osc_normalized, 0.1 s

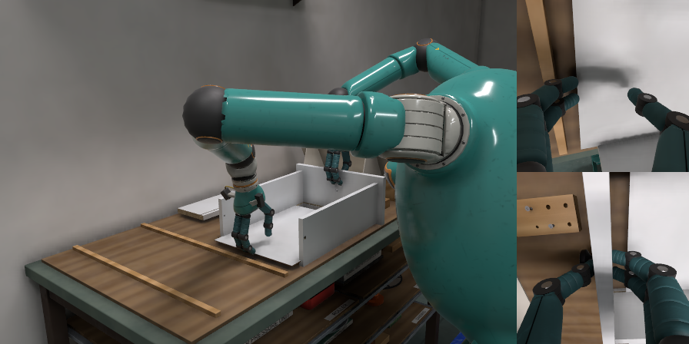R 451 -208 122, -1 -2 -100, 3 100 -2, 9, tips 0 -12 145, 12 14 145, -12 15 145. L 458 161 46, 0 -24 -97, -1 -97 24, 59, tips 0 39 145, 12 -37 147, -12 -37 147. Base. Camera -258 976 480, 64 -73 -24, -76 -65 -3

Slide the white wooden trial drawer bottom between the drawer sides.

[0.003, -0.003, 0.000, 0.000, 0.000, 0.000, 1.00, 0.000, 0.000, 0.000, 0.000, 0.000, 0.000, 0.000, 0.000, 0.000, 0.000, -0.002, -0.016, 0.000, 0.000, 0.000, 0.04, 0.000, 0.000, 0.000, 0.000, -0.007, 0.001, 0.000, -0.008, -0.003, 0.000, 0.000, 0.000]
